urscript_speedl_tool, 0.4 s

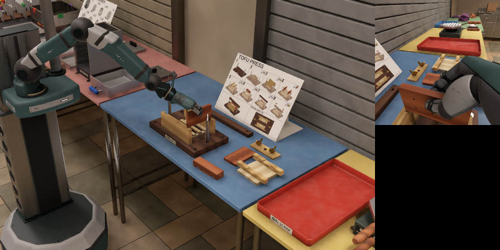R 43 982 1785, 56 73 40, 61 -2 -79, 7, tips 16 35 124, 21 57 125, 4 57 125. Base. Camera 1965, 0 51 86, 100 1 0

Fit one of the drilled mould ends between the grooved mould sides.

speedl(in_tool([-0.016, 0.000, 0.018, 0.00, 0.00, 0.00]), a=5)
rq_move(255)
set_thumb([0.000, 0.000, 0.000])
set_index([0.000, 0.000, 0.000])
set_middle([0.000, 0.000, 0.000])
set_base([0.000, 0.000, 0.000])
